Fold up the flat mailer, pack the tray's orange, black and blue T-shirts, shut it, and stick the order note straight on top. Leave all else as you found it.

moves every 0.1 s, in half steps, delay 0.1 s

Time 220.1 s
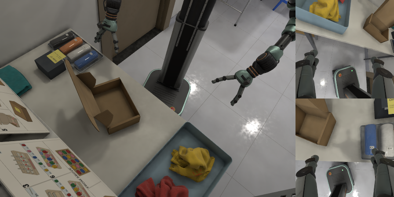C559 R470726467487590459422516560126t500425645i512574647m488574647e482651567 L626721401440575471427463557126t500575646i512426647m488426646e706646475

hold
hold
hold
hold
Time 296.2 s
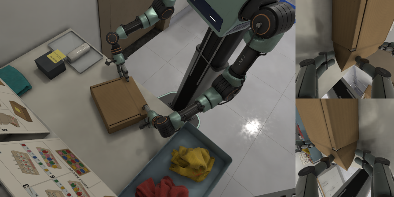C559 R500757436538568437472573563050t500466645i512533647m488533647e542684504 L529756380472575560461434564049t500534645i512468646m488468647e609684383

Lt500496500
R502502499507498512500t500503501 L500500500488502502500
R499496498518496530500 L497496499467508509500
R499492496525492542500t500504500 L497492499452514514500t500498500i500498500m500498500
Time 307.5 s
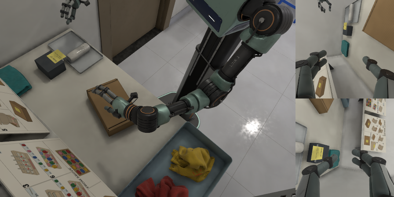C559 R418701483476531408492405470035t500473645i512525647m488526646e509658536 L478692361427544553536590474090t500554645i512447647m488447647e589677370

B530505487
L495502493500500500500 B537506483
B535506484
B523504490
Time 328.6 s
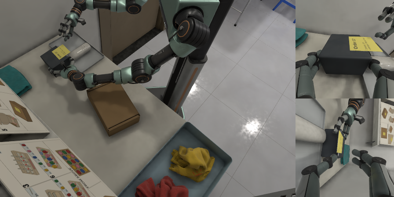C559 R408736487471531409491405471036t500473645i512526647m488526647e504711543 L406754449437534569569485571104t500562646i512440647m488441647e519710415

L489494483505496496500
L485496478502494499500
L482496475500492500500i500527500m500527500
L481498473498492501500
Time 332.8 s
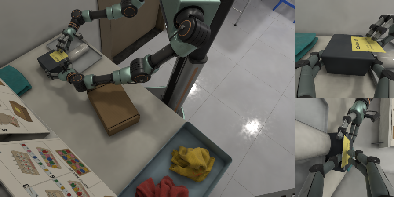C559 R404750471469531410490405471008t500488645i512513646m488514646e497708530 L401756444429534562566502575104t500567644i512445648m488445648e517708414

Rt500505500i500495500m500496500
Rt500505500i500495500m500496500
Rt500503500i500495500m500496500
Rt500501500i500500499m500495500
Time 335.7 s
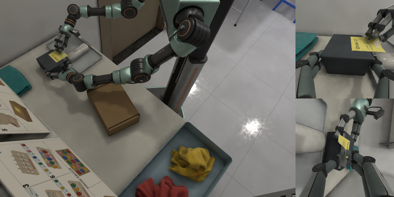C559 R402745469472550418483413453001t500487648i512506646m488505645e497707527 L401756444429534562565499576104t500565644i512444647m488445648e517709414

R489462472512500498500i500498499m500498499 L502510495
R489462472510500498500i500496498
R487462473506500500500 Lm500527500
R487462473504500500500
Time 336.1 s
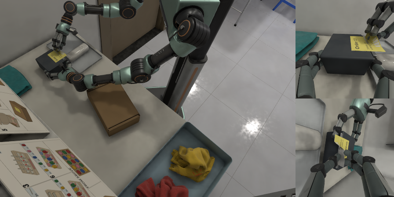C559 R400742467474559424480419445007t500480650i512505646m488503644e494705524 L401755444428534561564498577104t500565644i512443647m488444647e517709414

R487464473504500500500
R491466476t500524491
hold
Lt500462501i500526500m500525500
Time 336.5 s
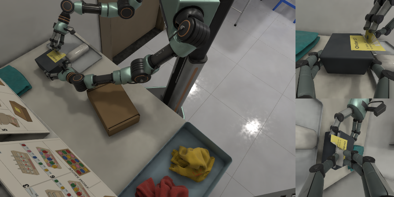C559 R399740466474562426478422442010t500477651i512504645m488503644e493704522 L400755444428533560563497577104t500565644i512443647m488444648e518709414

hold
L506514500
R498484488493498505500t500520492i500503500m500505501
R499492492491498505500t500508494i500513502m500513502
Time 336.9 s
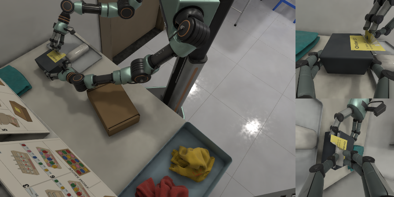C559 R399740466474562426479421442010t500477650i512503644m488504644e493704522 L400755444428533561563497577104t500564645i512443647m488444647e518709414

R500500496t500500495i500519502m500518502
R504504499491500504500t500501495i500517502m500515502
R506508504489500504500
R508510510485500506500t500506496
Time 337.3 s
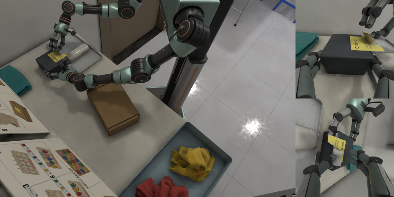C559 R400742466473556422481417447032t500472646i512521647m488521647e494705523 L401756444428534560564501577104t500564645i512443647m488443647e518709415

R511510511483500506500t500506497m500502500
R511514513483500506500
R514518514483500506500t500505498
R514526514481500505500t500504499
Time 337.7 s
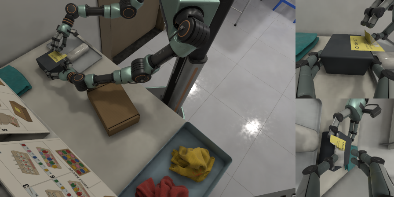C559 R401744468470545416486411458028t500478644i512523647m488523647e497707527 L401756445427534560564503576104t500564645i512443647m488444647e518709415

R517532515479498506500
R517532515481500505500t500497502
R507518508486500503500t500496502 Lt500464501
hold
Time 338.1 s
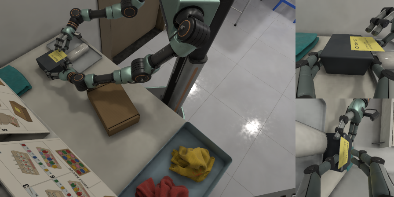C559 R403749471469532411489405470027t500479644i512523647m488523647e497708530 L401756445427534560564503576104t500564645i512443647m488443647e518709415

Rt500497501
hold
R501500497
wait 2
R497504497
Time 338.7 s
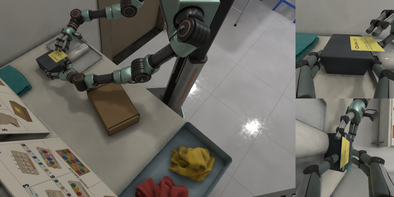C559 R403749471469531410490405470030t500476645i512523647m488523647e497707530 L401756445427534560564503576104t500564645i512443647m488444647e518709415

R495506498500498500500t500504500i500495500m500496500
R497504497m500495500
Rt500504500i500494500m500495500
Rt500504500i500494500m500495500
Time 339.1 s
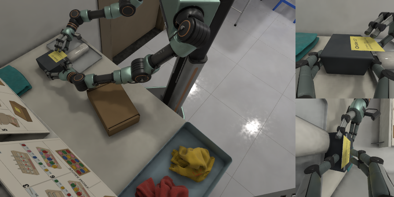C559 R402750471470531410490405471025t500478645i512520647m488520647e495706530 L401756445427534560564503576104t500564645i512443647m488444647e518709415

Rt500504500i500494500m500495500
Rt500504500i500494500m500495500
Rt500504500i500494500m500495500
Rt500504500i500494500m500495500
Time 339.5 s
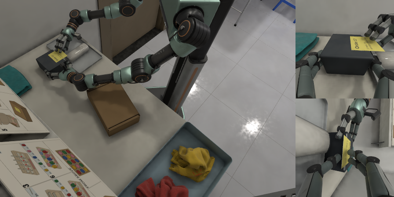C559 R402750471470531410490405471013t500484645i512513647m488514647e495706530 L401756445427534560564503576104t500564645i512443647m488444647e518709415

Rt500504501i500494500m500495500
Rt500504501i500494500m500495500
Rt500505500m500494500
Rt500506500i500498500m500495500
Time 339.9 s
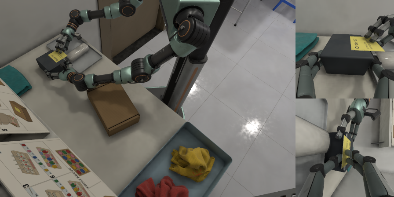C559 R402750471470531410490405471002t500488646i512507647m488508647e495706530 L401756445427534560564503576104t500564645i512443647m488444647e518709415

Rt500502499i500497499m500499499
Rt500505497i500494497m500497498
Rt500509495i500490495m500493496
Rt500511495i500489495m500491496
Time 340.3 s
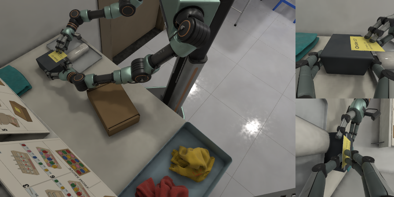C559 R402750470470531410490405471000t500491645i512506647m488506646e495706530 L401756445427534560564503576104t500564645i512443647m488444647e518709415

hold
Rt500509496i500491496m500494497
Ri500490495m500493497
Rt500510495i500489495
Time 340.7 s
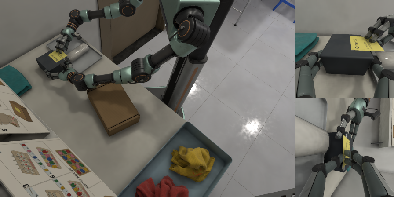C559 R402750470470531410490405471000t500492645i512505647m488505646e495706530 L401756445427534560564503576104t500564645i512443647m488444647e518709415

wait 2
R502494499504500500500
R503488501508500499500 L501506491
R506484504511500496500 L500506489
R509480507513500495500
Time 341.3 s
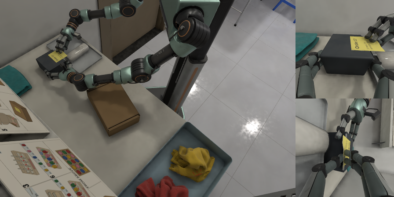C559 R402749470470534411489406467000t500491645i512505647m488504645e496707530 L401756445428534560564502576104t500565645i512443647m488444647e518709415

R513478510513500495500m500497498 L500506489i500524500m500524500
R514476514513500495500t500513494i500491496m500499500 L499506487
R515474516514498497500i500491496m500496498
R514472518514498497500t500516492i500491496 Lt500465502m500522500
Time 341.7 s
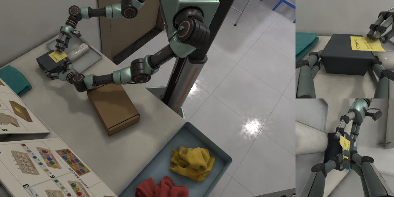C559 R403747471471544415485410458000t500487647i512503646m488501644e499709529 L401757444428534561565502576104t500566644i512445647m488445647e518709414

R511476517t500517492m500496498 Lt500466503i500521501m500521501
Rm500497499 L498504490t500467503i500519501m500519501
Lt500467503
Lt500465503i500519500m500519500
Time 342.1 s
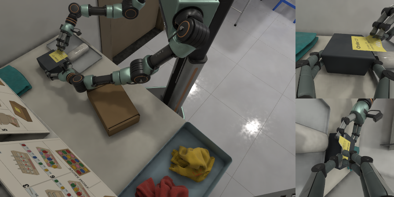C559 R404745472472548417485412454000t500486648i512501646m488499643e500709530 L401757444429534562566501575104t500567644i512446647m488445648e517709414

R504490511i500492497 Lt500462502i500522500m500522500
R499504503t500518492m500497499
R492518495t500513494i500496498m500497499
R489520494504500499500t500503499i500498499m500499499
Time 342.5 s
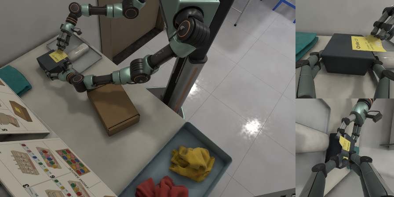C559 R404746472472548417485412454000t500488647i512500645m488500644e499709530 L401757444429534562566501575104t500567644i512445647m488445648e517708414

R491512493506502498500t500496501i500500499m500499499 Lt500462502i500525500m500525500
R493506492508502499500t500495501i500502500m500500499 Li500527499m500527499
R495502491506500500500t500495501i500504500m500502500 L497506493t500462501
R495498493504500499500t500495500i500505500m500504500 L493506488
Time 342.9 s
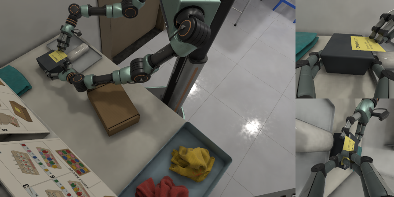C559 R404749473473552419483414451000t500486647i512500644m488501644e498708529 L401757444428534561565501576104t500565645i512444647m488444648e517708414

R497498493502500499500t500491499i500517501m500514502 L488504481
R504498488506500498500t500491498m500514502 L484504474i500525500m500525500
R511498483511500496500t500493498i500512502 L480504471t500462502i500522500m500522500
R516500481515500494500t500495498m500506501 L479504467t500464503i500519500m500519500
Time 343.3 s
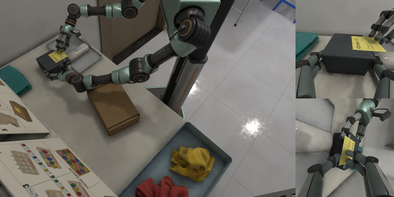C559 R404748471473555421483416448017t500480646i512515646m488513646e498708527 L400757443429534562566501575104t500568643i512447648m488447648e514706412

R520500479515500494500 L479504467t500465504i500516500m500516500
R519502478510500494500t500499500 L484502476t500466504i500514500m500514500
R508498476506500498500t500504501m500501500 L492502484t500468504i500513500m500513500
R505500474504500499500 L496502489i500512500
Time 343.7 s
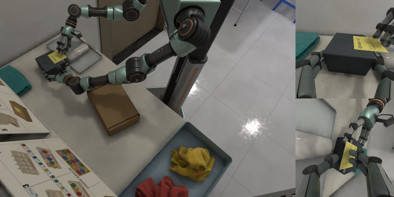C559 R407749468475562426480422441024t500476645i512518647m488517646e500709523 L398757441430534563567500574105t500570643i512448648m488448648e511704411

R506500476504500499500 Lt500469505m500512500
Rt500502500
hold
hold
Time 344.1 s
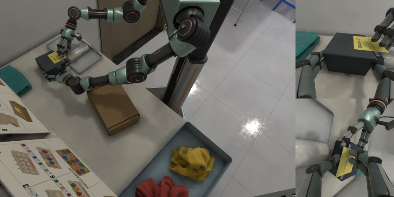C559 R408749464475564427480423440020t500481645i512518647m488518646e501709520 L399757441430534563567500575105t500570643i512448648m488447648e512705411

L493502488
hold
Li500513500m500514500
R500500496499500498500
R500498494493504492500
R501498491483508485500
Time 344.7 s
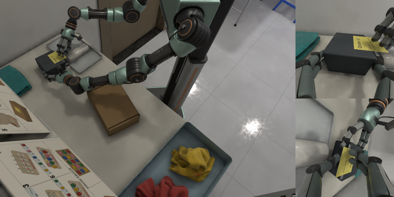C559 R408749464476563427478423440020t500481645i512518647m488518646e500709521 L399757441430534563567500575105t500570643i512448648m488447648e512704411

R502498493478512481500
R502498493478512483500
R500498494487508488500
hold
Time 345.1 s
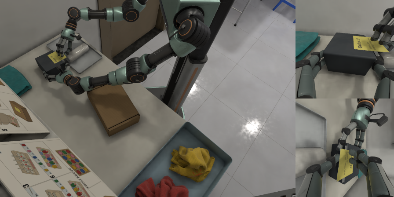C559 R408748463477556420466419453020t500481645i512518647m488518646e500709522 L399757441430534563567500575105t500570643i512448648m488447648e512705411

R499498498
Rt500504500i500496500m500496500
Rt500505500i500495500m500495500
Ri500495500
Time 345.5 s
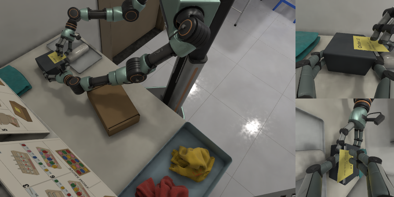C559 R408748462477555420463419455017t500483645i512516647m488516646e499709522 L399757441430534563567500575105t500570643i512448648m488447648e512705411

Rt500505500i500495500m500495500
Rt500505500i500495500m500495500
Rt500505500i500495500m500495500
Rt500505500i500495500m500495500
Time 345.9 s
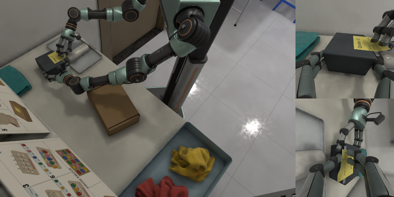C559 R408748462477555420463419455005t500489645i512511647m488510647e499709522 L398757441430534563567500575105t500570643i512448648m488447648e512705411

Rt500505500i500494500m500495500
Rt500501500i500499500m500499500
Rt500507496i500493496m500495497
Rt500515491i500487493m500490494
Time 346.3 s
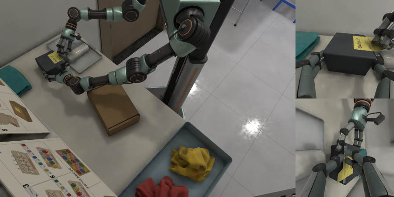C559 R408748463477555420463419455000t500491646i512508648m488507647e499709522 L399757441430534563567500575105t500570643i512448648m488447648e512704411

Rt500520489i500484492m500486493
Rt500519489m500488494
Ri500484492
Rt500518490
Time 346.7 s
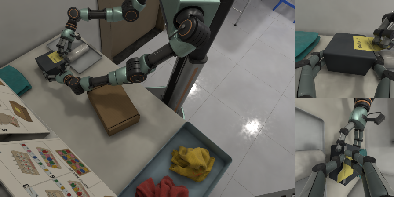C559 R408748462477555420463419455000t500493644i512507646m488504645e499708522 L398757441430534563567500575105t500570643i512448648m488447648e512705411

hold
hold
R499492496512498487500 L496504489
R498486494526500473500 L496506491
R496480495532500466500
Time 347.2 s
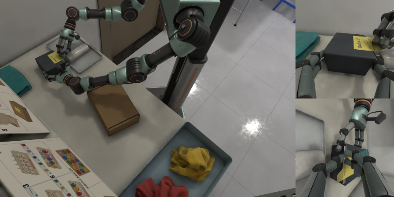C559 R408748462481561423459424450000t500494644i512507646m488504645e498707521 L399757441430534563566500575105t500570643i512448648m488447648e512705411

R498474494531500469500 L497508493
R499470496524498474500
R502466499518498480500
R504464500512498487500t500520489m500489495
